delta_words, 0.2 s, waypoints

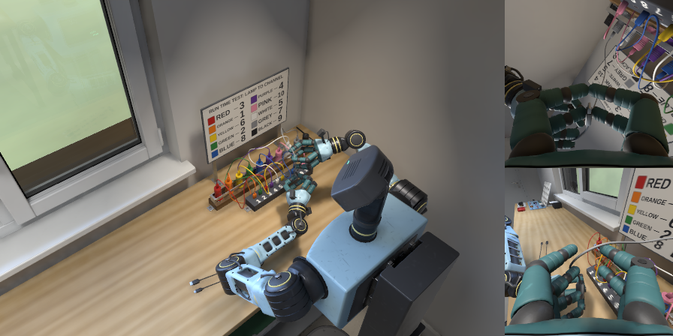R 136 1034 1097, -95 27 -13, -14 0 99, 30, tips 19 -23 131, 19 23 131, -19 23 131, -19 -22 131. L 161 1122 1098, 14 -20 97, -82 52 23, 0, tips 19 6 108, 19 -7 108, -19 -10 110, -19 11 109. Base. Camera 1294, -1 70 71, 100 2 0

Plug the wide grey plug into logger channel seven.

R right 1 open 2t500500500i500502500m500501500r500495501 L right 0t500499499i500501499m500504498r500497499 B500500500
